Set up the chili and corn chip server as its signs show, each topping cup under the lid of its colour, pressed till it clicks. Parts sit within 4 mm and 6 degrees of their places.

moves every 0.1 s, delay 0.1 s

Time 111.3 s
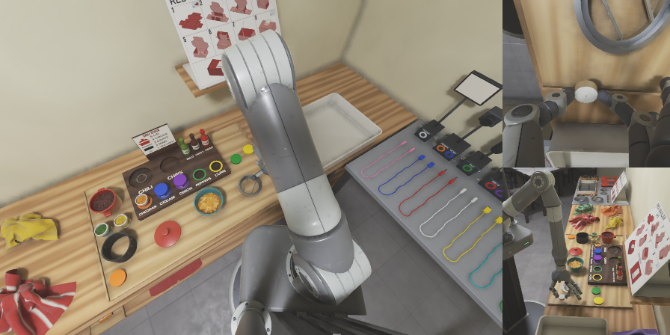C560 R530715366520597513447500585034t500470676i530612667m500527678r470611667e504554327

hold
B501500500
B509500500
B522500501
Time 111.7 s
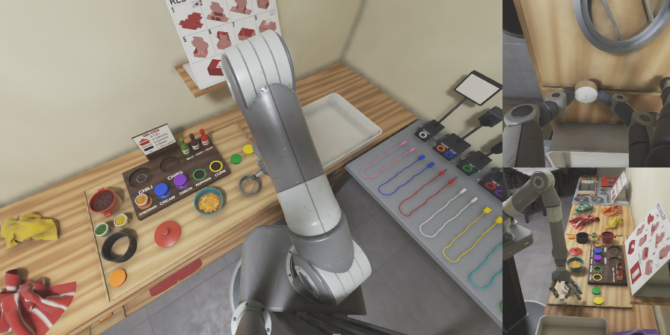C560 R530714366521597513447500585034t500470676i530611667m500527678r470611667e504554328

B531500501
B529500500
B516500500
hold
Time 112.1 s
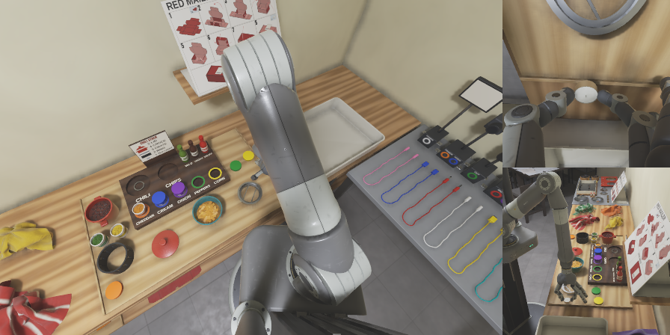C560 R530715365521597512447500585034t500470676i530611667m500527678r470611667e504554326

hold
hold
hold
hold
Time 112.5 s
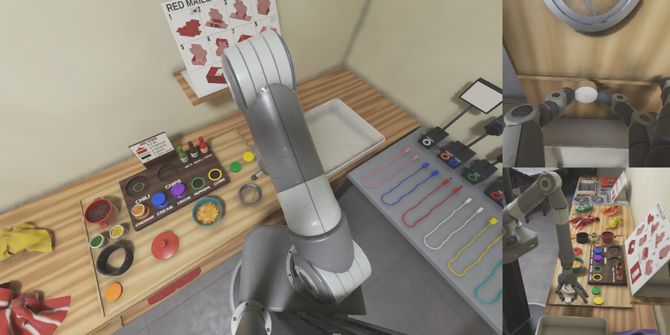C560 R530715366520597513447500585034t500470676i530611667m500527678r470611667e504554326

hold
R498493500500499500500
R494486500500498500500
R485482498500496500500
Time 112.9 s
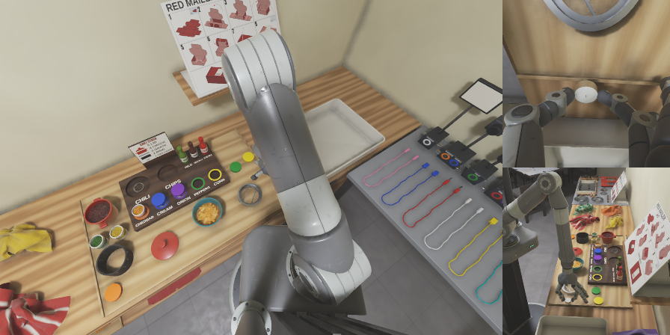C560 R529712366520597513447500585034t500470676i530611667m500527678r470611667e505551324

R475481497500495500500
R464483497500495500500
R455487497500494500500
R450491496500492500500
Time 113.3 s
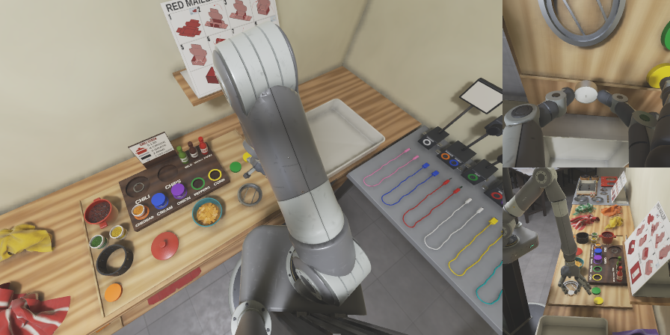C560 R516705365519597515440500580034t500470676i530611667m500527678r470611667e500546315

R448494496500490500500
R448497496500490500500
R448498497500491500500
R448499496500491500500
